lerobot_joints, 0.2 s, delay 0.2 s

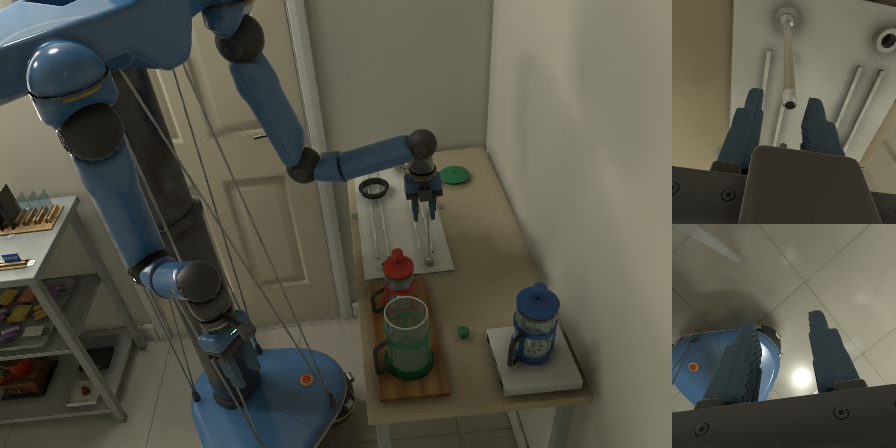R joints 15 -9 132 0 -106 160, 401 -300 217, 28 -8 -96, 7 -99 10, 39. L joints 22 10 99 0 -109 -77, 460 367 144, 0 0 -100, -82 -57 0, 34. Torso joints 845. Base. Camera 1020 -719 1136, -48 61 -63, 83 54 -12
{"right_j1.pos": 14.6, "right_j2.pos": -8.9, "right_j3.pos": 131.8, "right_j4.pos": -0.3, "right_j5.pos": -106.0, "right_j6.pos": 160.2, "right_grip.pos": 42, "left_j1.pos": 21.8, "left_j2.pos": 9.6, "left_j3.pos": 98.8, "left_j4.pos": 0.0, "left_j5.pos": -108.6, "left_j6.pos": -77.3, "left_grip.pos": 36, "t1.pos": 845.0, "forward.pos": 0.0, "left.pos": 0.0, "turn_left.pos": 0.0}

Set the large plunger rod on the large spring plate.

{"right_j1.pos": 14.6, "right_j2.pos": -9.0, "right_j3.pos": 131.9, "right_j4.pos": -0.2, "right_j5.pos": -106.0, "right_j6.pos": 160.2, "right_grip.pos": 42, "left_j1.pos": 16.5, "left_j2.pos": 11.5, "left_j3.pos": 95.5, "left_j4.pos": 0.0, "left_j5.pos": -107.1, "left_j6.pos": -72.1, "left_grip.pos": 36, "t1.pos": 845.0, "forward.pos": 0.1, "left.pos": 0.1, "turn_left.pos": 0.0}
